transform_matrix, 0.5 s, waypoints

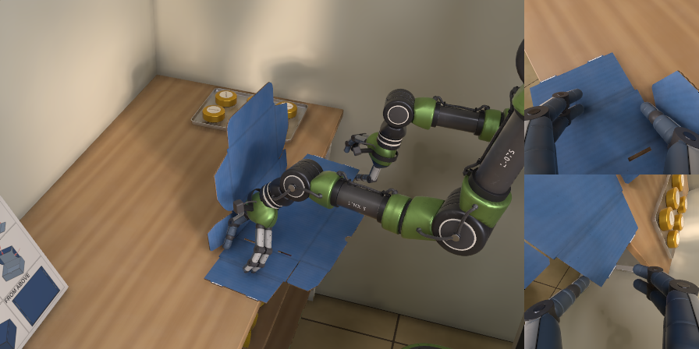R 430 -251 31, 56 -39 -73, 48 -57 67, 60, tips 0 -39 145, 12 38 146, -12 38 147. L 602 182 21, 27 45 -85, 78 -62 -9, 80, tips 0 50 145, 12 -48 147, -12 -46 146. Base. Camera 230 1301 1094, 23 -78 -59, -95 -31 4
right matrix: 0.680 0.476 0.557 0.430 0.721 -0.570 -0.393 -0.251 0.130 0.669 -0.731 0.031; gripper: 0.060; thumb: 0.000 -0.039 0.145; index: 0.012 0.038 0.146; middle: -0.012 0.038 0.147
left matrix: 0.566 0.781 0.265 0.602 0.642 -0.619 0.452 0.182 0.517 -0.085 -0.852 0.021; gripper: 0.080; thumb: 0.000 0.050 0.145; index: 0.012 -0.048 0.147; middle: -0.012 -0.046 0.146
base: 0.000 0.000 0.000

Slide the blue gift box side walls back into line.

right matrix: 0.680 0.478 0.556 0.470 0.722 -0.570 -0.392 -0.262 0.130 0.668 -0.733 0.031; index: 0.012 0.038 0.147; middle: -0.012 0.039 0.147
left matrix: 0.502 0.835 0.225 0.598 0.697 -0.544 0.467 0.186 0.512 -0.078 -0.855 0.016; gripper: 0.065; thumb: 0.000 0.045 0.145; middle: -0.012 -0.036 0.148
base: 0.000 0.000 0.001
